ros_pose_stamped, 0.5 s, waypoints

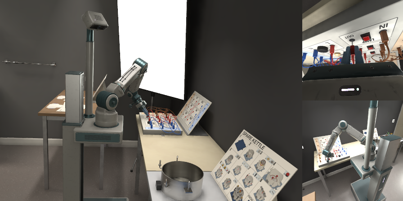R 373 430 78, 62 -21 -75, 33 95 0, 11. Base. Camera 170 -1601 683, 11 97 -23, 99 -9 7
pose: {position: {x: 0.3727, y: 0.4296, z: 0.0779}, orientation: {x: 0.155, y: 0.923, z: -0.058, w: 0.347}}
gripper: {position: 0.0108}
base: {forward: 0.0000, left: 0.0000, turn_left: 0.000}

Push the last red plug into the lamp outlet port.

pose: {position: {x: 0.3724, y: 0.4289, z: 0.0552}, orientation: {x: 0.155, y: 0.923, z: -0.057, w: 0.347}}
gripper: {position: 0.0000}
